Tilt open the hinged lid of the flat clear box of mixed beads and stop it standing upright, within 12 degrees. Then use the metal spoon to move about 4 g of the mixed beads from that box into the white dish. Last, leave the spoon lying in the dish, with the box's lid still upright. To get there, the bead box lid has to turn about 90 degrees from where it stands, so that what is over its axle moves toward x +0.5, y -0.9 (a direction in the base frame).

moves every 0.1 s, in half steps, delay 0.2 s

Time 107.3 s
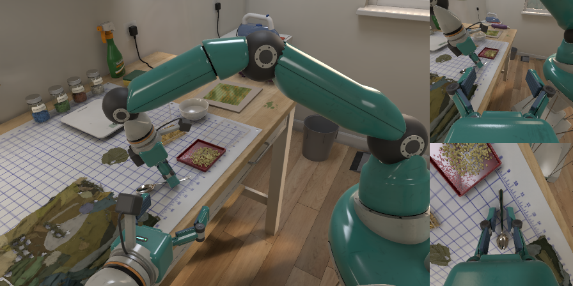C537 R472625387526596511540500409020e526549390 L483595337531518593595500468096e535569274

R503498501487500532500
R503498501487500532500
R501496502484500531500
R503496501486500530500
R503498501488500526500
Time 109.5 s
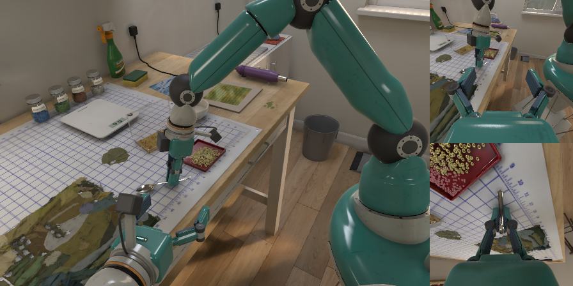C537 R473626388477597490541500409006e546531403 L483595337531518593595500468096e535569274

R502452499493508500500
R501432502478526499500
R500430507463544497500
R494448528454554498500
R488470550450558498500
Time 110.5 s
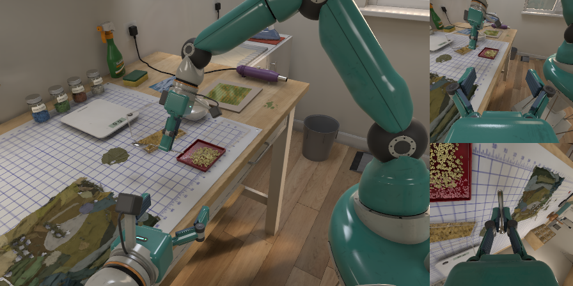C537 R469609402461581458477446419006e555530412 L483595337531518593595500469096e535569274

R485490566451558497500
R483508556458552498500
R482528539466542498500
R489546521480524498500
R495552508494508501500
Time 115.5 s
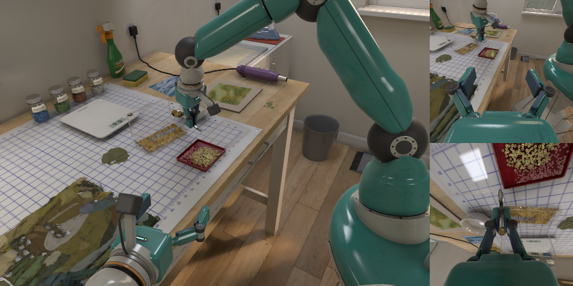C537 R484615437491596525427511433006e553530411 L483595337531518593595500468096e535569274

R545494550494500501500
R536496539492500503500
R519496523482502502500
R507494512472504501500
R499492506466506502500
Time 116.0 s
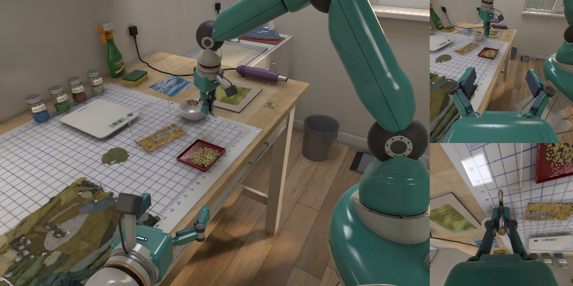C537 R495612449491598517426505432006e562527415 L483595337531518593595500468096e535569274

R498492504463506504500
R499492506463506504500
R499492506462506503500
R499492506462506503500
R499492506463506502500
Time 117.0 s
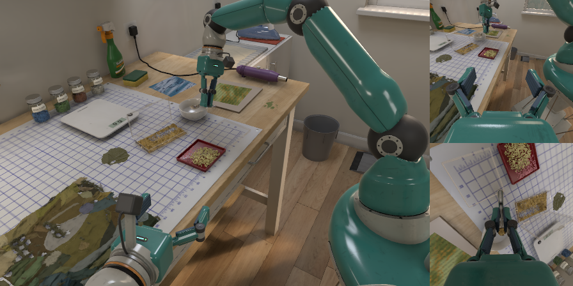C537 R494609453483587454419461456006e556543431 L483595337531518593595500469096e535568274

R497494507467518504500
R497496507467518504500
R498496508467518504500
R498494508467518504500
R497494507472516504500
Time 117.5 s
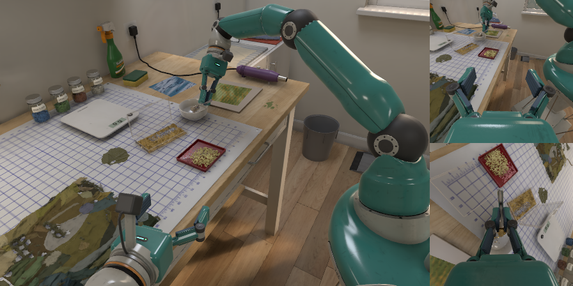C537 R493609455471569434416449484006e555554438 L483595337531518593595500469096e535568274

R498496504485510502500
hold
R502496499500500500500
hold
hold
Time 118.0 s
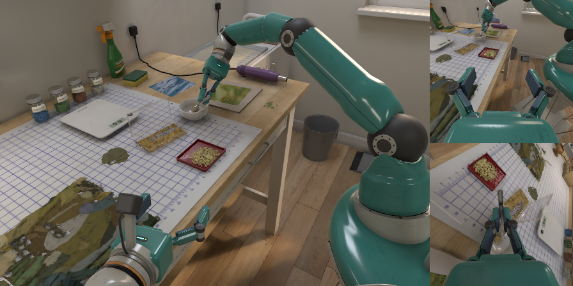C537 R492608456463557426416446500006e556560442 L483595337531518593595500468096e535569274

hold
R500480496501500502500
R494464487502500503500
R480468461508500509500
R467484436515500517500
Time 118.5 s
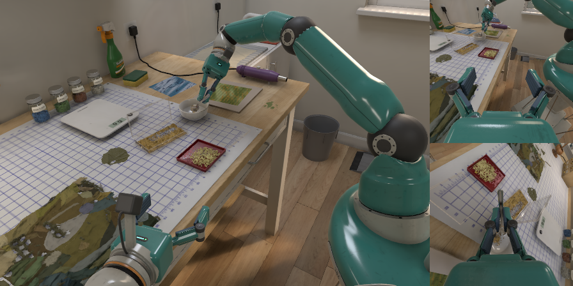C537 R492606455463557427416445500006e556559442 L483595337531518593595500468096e535569274

R458498420518502522500
R455504417520502521500
R454506415520502521500
R454506415521502522500
R456506414519502523500
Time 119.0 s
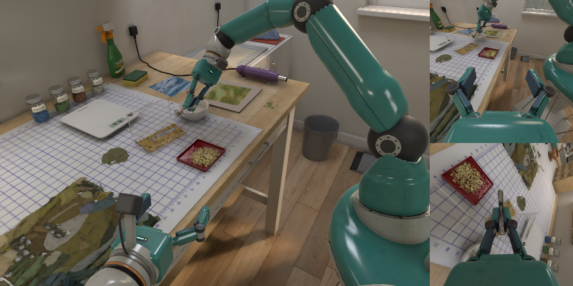C537 R481604437453560435426433492006e558542432 L483595337531518593595500468096e535569274

R457510419519502523500
R459524441517502520500
R464540468515500517500
R479550489508500509500
R493554497
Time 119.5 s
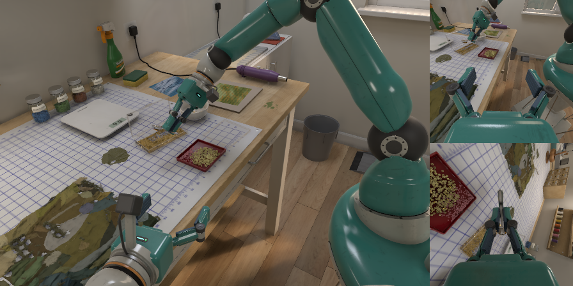C537 R469609417440560447440422480006e559533422 L484595337531518593595500468096e535569274

R501542502
R504526502
R511514510
R518508517
R525502522
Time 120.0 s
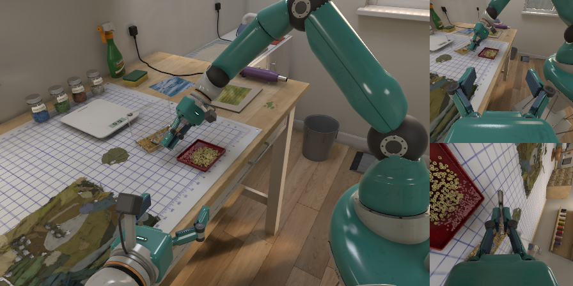C537 R468621416439560448442421478006e554539424 L483595337531518593595500469096e535568274

R529500524500500500500
R530498526
R529498527
R529498527
R530498526
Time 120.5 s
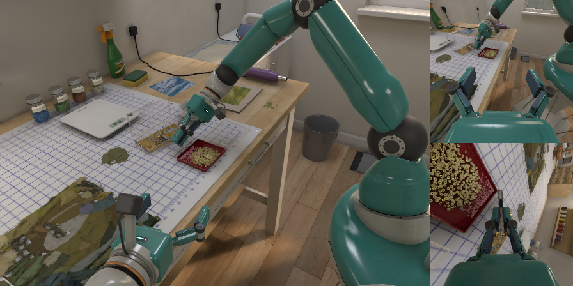C537 R475621423438559448443421478006e557538426 L483595337531518593595500468096e535569274

R530500526
R530500526
R526500524502498496500
R522498520506498491500
R512498511513494483500
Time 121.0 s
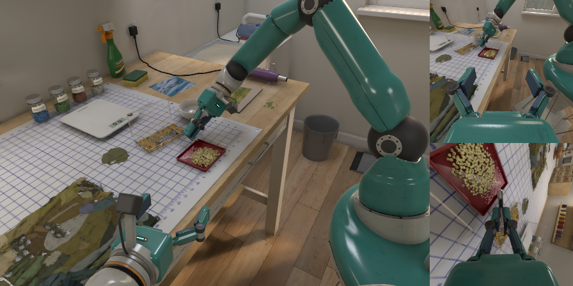C537 R483622430438560448443421477006e561538429 L483595337531518593595500468096e535569274

R504498502520490476500
R498498497525490472500
R498496497525490472500
R497496499525490472500
R497496499525490472500
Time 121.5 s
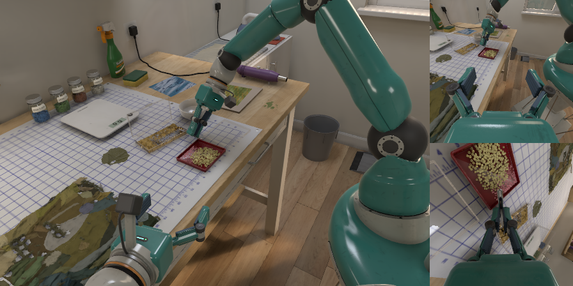C537 R484622431455578456431438461006e561535426 L483595337531518593595500469096e535568274

R499496498526488474500
R499496498526488474500
R499496498525490472500
R500496500525490472500
R500496500525490472500
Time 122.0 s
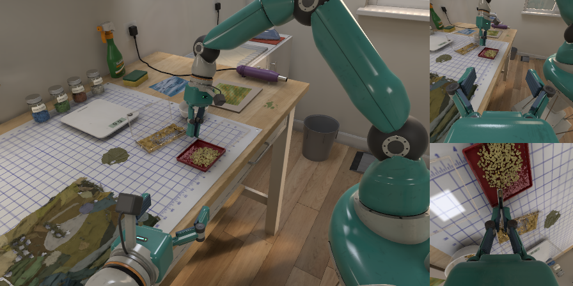C537 R484621431481594473425468442006e555535421 L483595337531518593595500469096e535568274

R499494498526490474500
R500496496529492482500
R499494494532494492500
R499492491534494502500
R499492491535496511500
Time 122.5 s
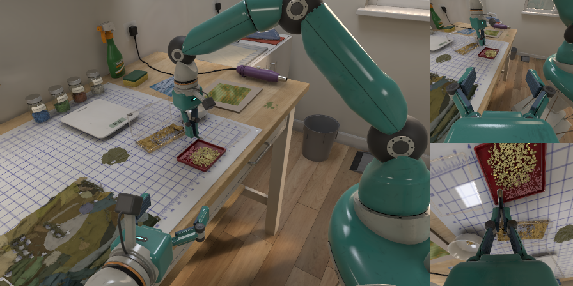C537 R483621430503600498426500433006e547537415 L483595337531518593595500469096e535568274

R500494493530498514500
R499494494523500514500
R498494497514500510500
hold
hold
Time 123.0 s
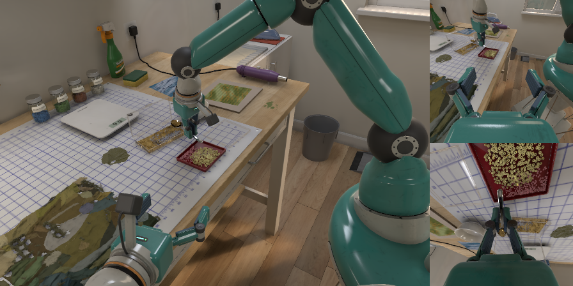C537 R482620428493597524427512433006e550531409 L483595337531518593595500468096e535569274

hold
hold
hold
R509486511499500498500
R516474525496502498500
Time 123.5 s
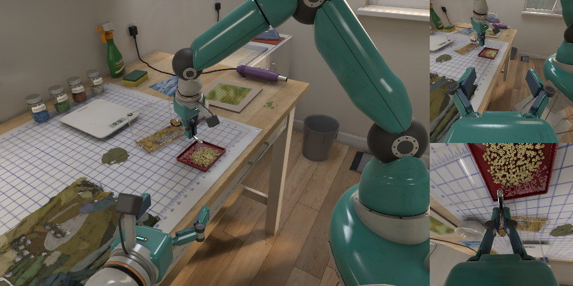C537 R482620428492596525427512433006e551531409 L483595337531518593595500468096e535569274

R525466541493502497500
R534466554493502497500
R537476564492500498500
R540488567491500501500
R535494560494500501500
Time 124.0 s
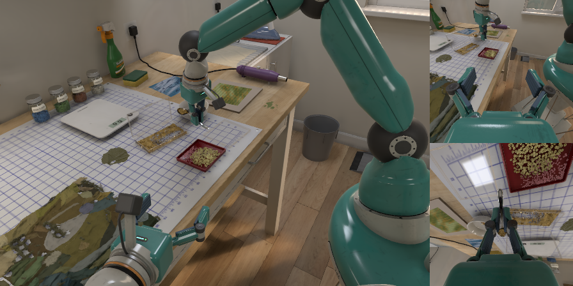C537 R488613438495598521426510433006e555529412 L483595337531518593595500468096e535569274

R529496546494500501500
R516496525482502502500
R505494511472506504500
R499494506466506502500
R499492506463506502500
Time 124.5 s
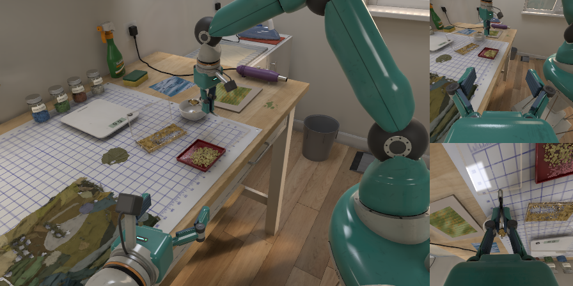C537 R495612450493599508426501433006e561529417 L483595337531518593595500468096e535569274

R499492506462506503500
R499492506463506504500
R499492506463506504500
R499492506462506503500
R499494506463508502500
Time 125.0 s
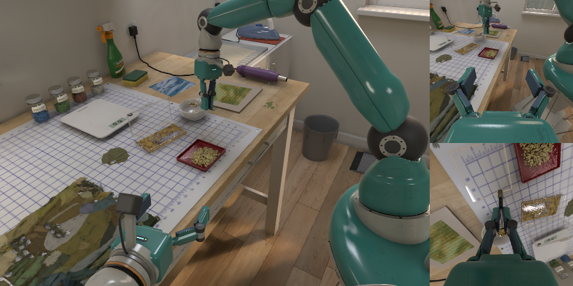C537 R494611452490596475422477442006e557536424 L483595337531518593595500469096e535568274

R499494506464510503500
R499494506465514505500
R498494508467518504500
R498494508467518504500
R497494507467518504500
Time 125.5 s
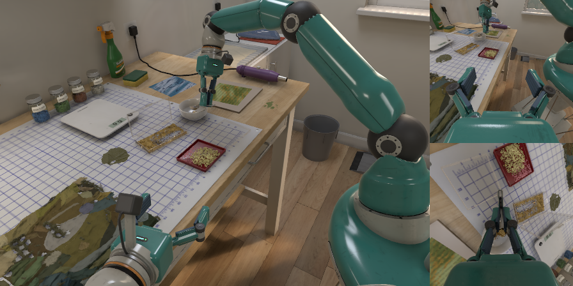C537 R493609453483582446418458461006e553548434 L483595337531518593595500469096e535568274

R497494507466518502500
R497494507467518504500
R498496508469518503500
R498494508472516504500
R498496504483508503500
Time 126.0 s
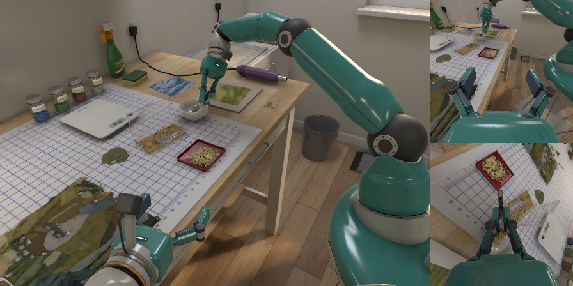C537 R492608455470562427416447490006e554560441 L483595337531518593595500469096e535569274

hold
R500498500500500500500
hold
hold
R496498500510502494500
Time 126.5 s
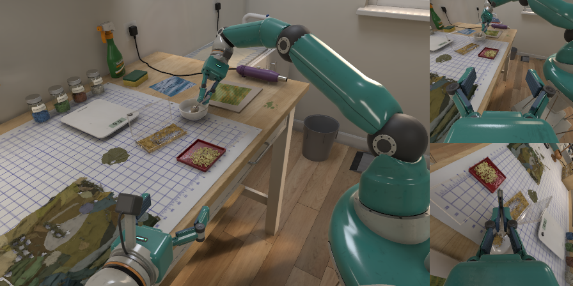C537 R492608456465554423416446500006e554564444 L483595337531518593595500469096e535569274

R491500501521506485500
R488502500525506480500
R488504503527506479500
R486504504530506479500
R486502504530506479500
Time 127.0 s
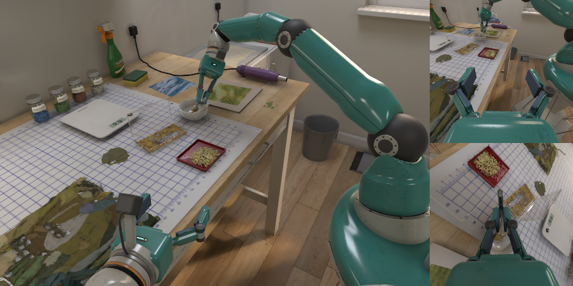C537 R490609456470568433410456496006e553560441 L483595337531518593595500469096e535569274

R488502503530508479500
R489502505528508480500
R493506504519504486500
R497512502511502491500
R498516501505502497500
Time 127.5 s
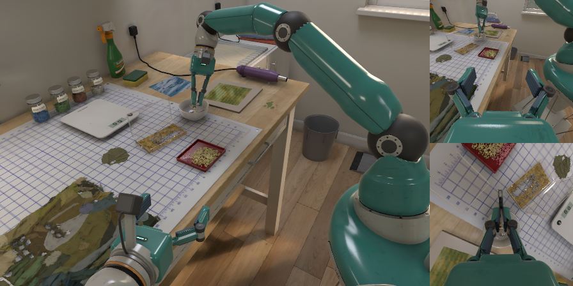C537 R486611457481587455403475493006e549554435 L483595337531518593595500469096e535568274

R500516500502500499500
hold
hold
hold
hold
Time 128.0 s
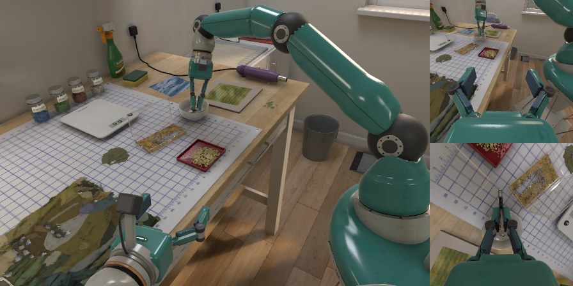C537 R485614457484589458403478493006e548554434 L483595337531518593595500469096e535569274

R503498501500500500528
hold
hold
hold
hold
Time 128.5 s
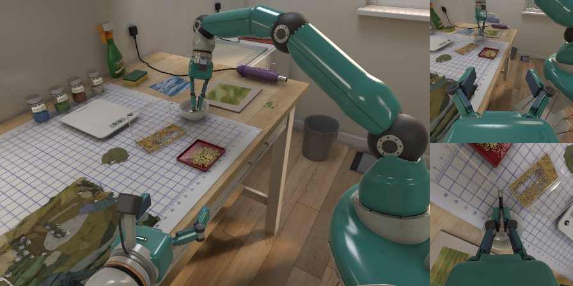C537 R486614457484589458403479493006e548554434 L483595337531518593595500468096e535569274

hold
hold
hold
hold
hold
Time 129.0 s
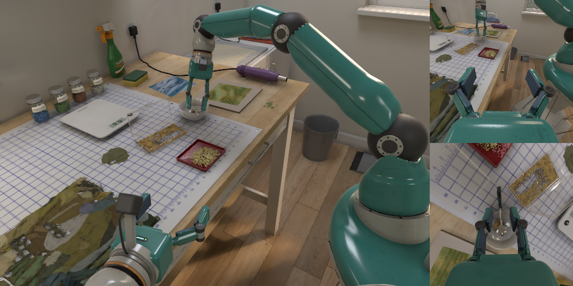C537 R486614457484589458403479493034e548554434 L483595337531518593595500468096e535569274

R502490503
R504476510
R506460513
R506448510
R509436504
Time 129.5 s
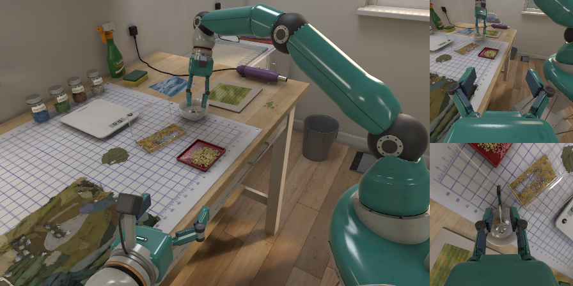C537 R486611459484589458403478492034e548555434 L483595337531518593595500469096e535569274

R515424493
R526420481
R538432474
R540450473
R530468479
